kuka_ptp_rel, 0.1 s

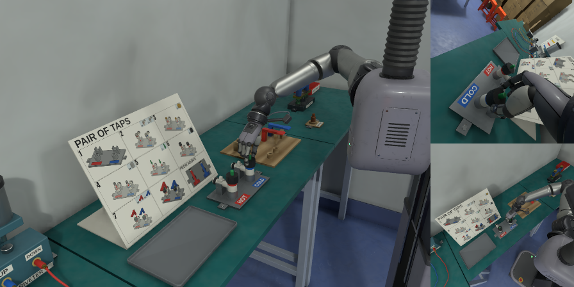R joints 107 81 54 124 -76 -40 -36, 391 -166 81, 1 1 -100, 40 92 1, 18, tips 7 18 104, 14 60 106, 6 37 58, -8 36 51. Torso joints 767. Base. Camera 228 861 639, 23 -87 -43, -97 -25 -3

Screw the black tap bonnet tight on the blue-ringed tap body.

GRIP(22.0)
SET_thumb({thumb_x -0.3, thumb_y -6.5, thumb_z 0.0})
SET_index({index_x -0.6, index_y 6.0, index_z -0.1})
